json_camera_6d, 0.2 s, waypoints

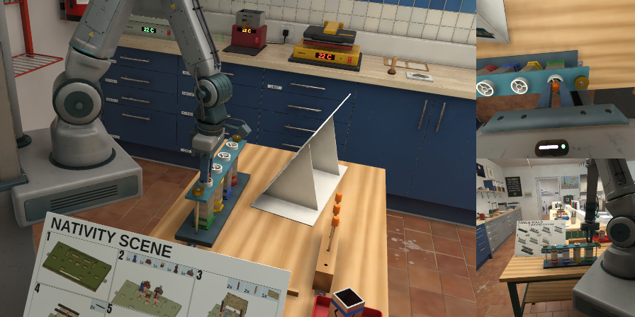R -82 39 1138, -11 88 47, -27 43 -86, 14. Base. Camera 714, 8 -89 -45
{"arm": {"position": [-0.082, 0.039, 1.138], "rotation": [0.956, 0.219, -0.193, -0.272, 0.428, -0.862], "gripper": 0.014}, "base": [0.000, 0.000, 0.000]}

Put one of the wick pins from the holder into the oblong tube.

{"arm": {"position": [-0.081, 0.039, 1.138], "rotation": [0.956, 0.219, -0.193, -0.272, 0.428, -0.862], "gripper": 0.034}, "base": [0.000, 0.000, 0.000]}
